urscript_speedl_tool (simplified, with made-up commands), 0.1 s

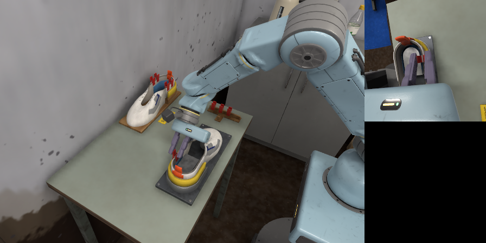R 3 535 470, -34 70 -62, -88 0 48, 16. Camera 638, 3 67 74, 100 -5 0

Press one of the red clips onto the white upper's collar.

speedl(in_tool([-0.019, -0.001, 0.019, 0.00, 0.00, 0.00]), a=5)
rq_move(255)
